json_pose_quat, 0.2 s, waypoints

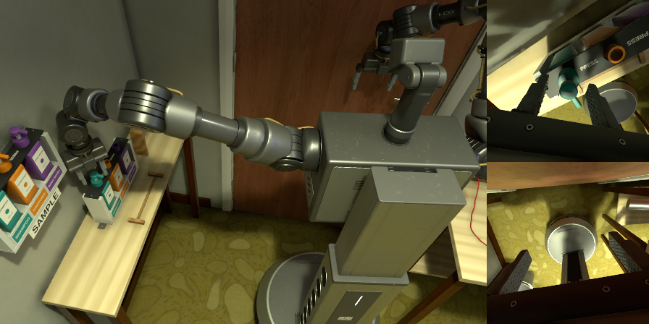R 452 -68 290, 0 0 -100, 0 -100 0, 110. L 90 817 196, 0 0 -100, 60 -80 0, 54. Base. Camera -594 380 1107, 64 -1 -77, 2 -100 3
{"right": {"position": [0.452, -0.068, 0.290], "rotation": [0.001, 1.000, 0.000, 0.000], "gripper": 0.110}, "left": {"position": [0.090, 0.817, 0.196], "rotation": [0.001, 0.948, 0.319, -0.001], "gripper": 0.054}, "base": [0.000, 0.000, 0.000]}

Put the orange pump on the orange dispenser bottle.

{"right": {"position": [0.452, -0.069, 0.290], "rotation": [0.000, 1.000, 0.000, 0.000]}, "left": {"position": [0.096, 0.814, 0.229], "rotation": [0.001, 0.955, 0.298, -0.001]}}
